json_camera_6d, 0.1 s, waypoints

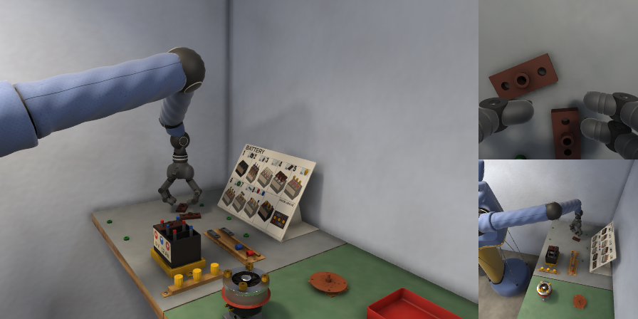R -238 181 1457, -2 98 21, -98 -6 18, 48, tips 0 -36 159, 15 34 160, -15 35 160. Base. Camera 558, 1 -97 -23
{"arm": {"position": [-0.238, 0.181, 1.457], "rotation": [-0.188, 0.202, -0.961, -0.982, -0.060, 0.180], "gripper": 0.048, "thumb": [0.000, -0.036, 0.159], "index": [0.015, 0.034, 0.160], "middle": [-0.015, 0.035, 0.160]}, "base": [0.000, 0.000, 0.000]}

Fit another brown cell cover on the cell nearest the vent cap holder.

{"arm": {"position": [-0.241, 0.186, 1.514], "rotation": [-0.067, 0.223, -0.972, -0.998, -0.029, 0.062], "gripper": 0.048, "thumb": [0.000, -0.036, 0.159], "index": [0.015, 0.035, 0.160], "middle": [-0.015, 0.035, 0.160]}, "base": [0.000, 0.000, 0.000]}
